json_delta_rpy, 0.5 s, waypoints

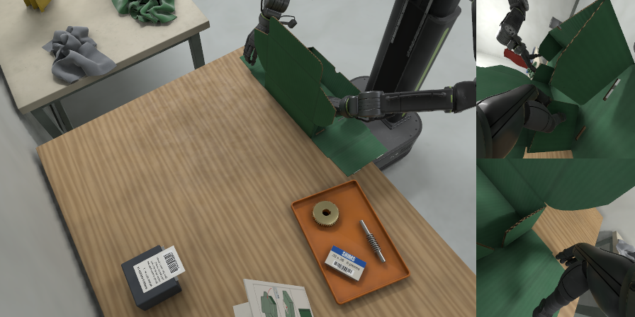R 486 -164 820, -14 -7 -99, 98 15 -15, 81, tips 12 -11 103, 18 89 104, 3 89 105, -10 91 102, -24 88 86. L 489 173 824, 44 -10 -89, 1 99 -11, 0, tips 20 -38 103, 17 -46 105, 2 -41 103, -10 -36 100, -23 -48 91. Base. Camera 1034 694 1872, -21 -45 -87, -85 52 -6

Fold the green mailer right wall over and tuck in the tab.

{"right": {"position": {"x": -98.7, "y": 4.2, "z": 7.2}, "rotation": {"roll": 14.0, "pitch": -12.3, "yaw": 4.1}, "thumb": {"thumb_x": 0.0, "thumb_y": 0.1, "thumb_z": 0.0}, "index": {"index_x": 0.2, "index_y": 1.1, "index_z": -0.7}, "middle": {"middle_x": 0.3, "middle_y": 0.1, "middle_z": 0.0}, "ring": {"ring_x": -0.2, "ring_y": -0.7, "ring_z": -0.1}, "little": {"little_x": 0.0, "little_y": -0.1, "little_z": 0.0}}, "left": {"position": {"x": 0.3, "y": -0.1, "z": -5.1}, "rotation": {"roll": -0.1, "pitch": 0.0, "yaw": 0.1}, "thumb": {"thumb_x": -2.7, "thumb_y": -31.1, "thumb_z": -21.0}, "index": {"index_x": -0.9, "index_y": 23.9, "index_z": -13.0}, "middle": {"middle_x": 1.9, "middle_y": 7.5, "middle_z": -4.6}, "ring": {"ring_x": 0.9, "ring_y": 2.8, "ring_z": -1.6}, "little": {"little_x": 0.6, "little_y": 0.3, "little_z": -0.1}}, "base": {"forward": -0.1, "left": 0.1, "turn_left": 0.0}}
